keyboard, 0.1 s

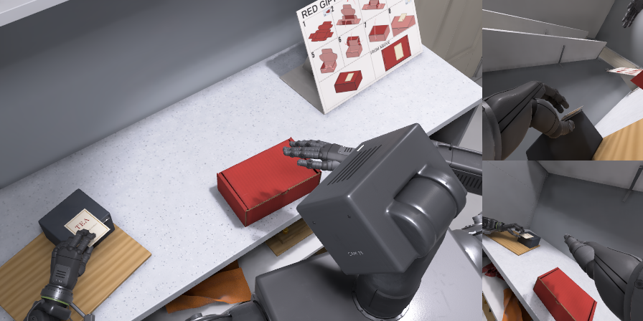R 156 947 683, -48 87 -11, -77 -36 52, 23, tips 46 87 62, 22 120 83, 4 125 91, -14 122 82, -33 103 71. L -324 1083 612, 23 41 88, -10 91 -39, 22, tips 13 -22 104, 20 -56 105, 5 -56 105, -8 -34 56, -18 -33 50. Base. Camera 2021, 1 79 61, 100 -1 0

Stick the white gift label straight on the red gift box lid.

R> z2 L> x7 thumb 0 -1 0 index 0 1 0 middle 0 2 0
